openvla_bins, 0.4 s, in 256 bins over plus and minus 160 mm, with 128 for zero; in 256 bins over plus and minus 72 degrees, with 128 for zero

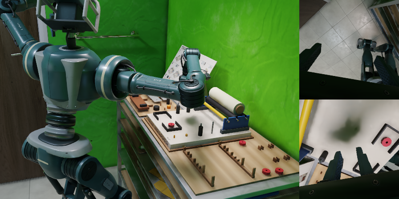R 174 5 1355, -3 93 37, -49 31 -81, 30. L -506 -365 1707, -3 93 37, 85 22 -47, 110. Base. Camera 640, 3 -93 -37

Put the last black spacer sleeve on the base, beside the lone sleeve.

108 109 200 128 129 128 69 128 128 128 128 128 128 255 128 128 128
